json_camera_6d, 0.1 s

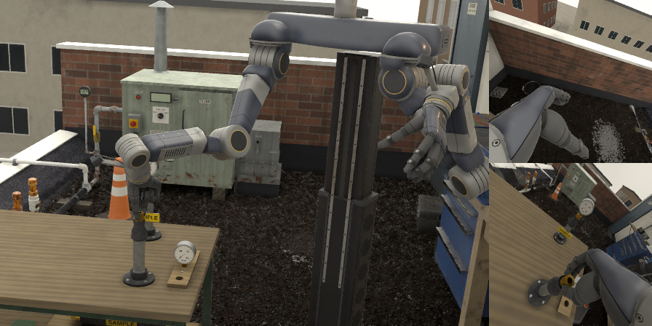R -288 137 1612, -6 96 28, 10 -28 96, 17, tips 15 31 124, 24 62 124, 7 63 124, -10 43 56, -22 42 51. L 314 -14 1221, -78 62 10, -26 -47 84, 96, tips 15 12 123, 21 -106 124, 4 -106 125, -13 -107 122, -28 -104 102. Base. Camera 803, 5 -96 -28
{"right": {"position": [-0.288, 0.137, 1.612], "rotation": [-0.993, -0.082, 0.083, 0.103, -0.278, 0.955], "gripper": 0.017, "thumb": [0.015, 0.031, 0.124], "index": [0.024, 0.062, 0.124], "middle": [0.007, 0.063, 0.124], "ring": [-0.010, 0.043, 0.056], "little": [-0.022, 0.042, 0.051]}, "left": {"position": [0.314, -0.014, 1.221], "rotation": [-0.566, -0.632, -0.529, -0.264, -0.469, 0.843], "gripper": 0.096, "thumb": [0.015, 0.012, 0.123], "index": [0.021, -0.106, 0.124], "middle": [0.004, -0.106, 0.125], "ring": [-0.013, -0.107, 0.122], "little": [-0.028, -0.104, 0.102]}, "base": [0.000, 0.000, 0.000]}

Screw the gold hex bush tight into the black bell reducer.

{"right": {"position": [-0.287, 0.137, 1.613], "rotation": [-0.950, -0.137, 0.280, 0.307, -0.256, 0.917], "gripper": 0.002, "thumb": [0.017, 0.053, 0.116], "index": [0.022, 0.053, 0.121], "middle": [0.006, 0.051, 0.119], "ring": [-0.011, 0.042, 0.057], "little": [-0.021, 0.042, 0.051]}, "left": {"position": [0.315, -0.014, 1.221], "rotation": [-0.566, -0.632, -0.529, -0.263, -0.470, 0.843], "gripper": 0.096, "thumb": [0.015, 0.012, 0.123], "index": [0.021, -0.106, 0.124], "middle": [0.004, -0.106, 0.125], "ring": [-0.013, -0.107, 0.122], "little": [-0.028, -0.104, 0.102]}, "base": [0.000, 0.000, 0.000]}
